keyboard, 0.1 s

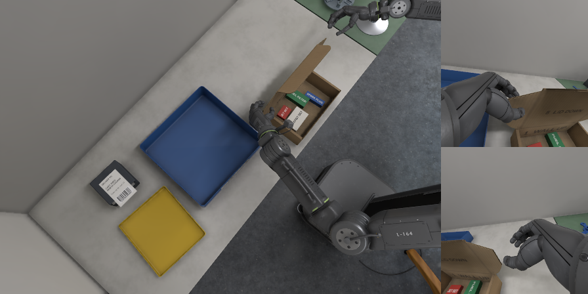R 414 937 693, -62 58 -53, -65 -1 76, 28, tips 13 19 104, 17 59 106, 3 60 106, -10 60 102, -23 62 92. L 161 950 400, 43 57 70, 85 0 -52, 22, tips 13 -22 104, 17 -56 105, 4 -56 105, -10 -57 102, -23 -58 92. Base. Camera 1986, 1 96 26, 100 -1 0

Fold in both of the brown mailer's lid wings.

R> f1
